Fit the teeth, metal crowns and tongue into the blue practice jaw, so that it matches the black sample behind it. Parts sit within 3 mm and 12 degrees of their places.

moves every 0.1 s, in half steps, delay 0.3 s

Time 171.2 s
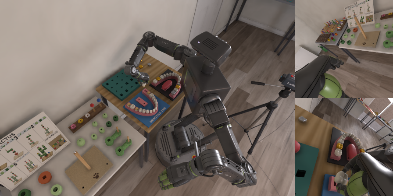C552 R496752478500600500583500556015t515527624i515569625m506545564r490542557l478542551e504686527 L532698298501600500598499518096t515512623i521394624m504394625r487393622l472396602e610702301

R504536501e494510491
Re498510499
R501502503
hold
hold
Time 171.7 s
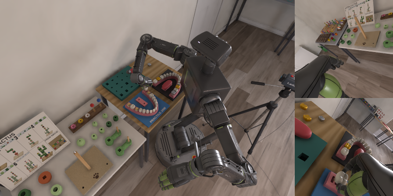C552 R498759476500600500569500572015t515527624i515569625m506545564r490542557l478542551e501686521 L532698298501600500598499518096t515512623i521394624m504394625r487393622l472396602e610701301

R502500501
R502504504497500501500
R503508507497502501500
R503510507
R502510504
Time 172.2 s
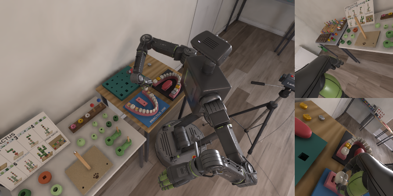C552 R498759476500600500570500572015t515527624i515569625m506545564r490542557l478542551e501687521 L532698298501600500598499518096t515512623i521394624m504394625r487393622l472396602e610701301

R502510501
R502510501
R502510501
R502510501
R501510503
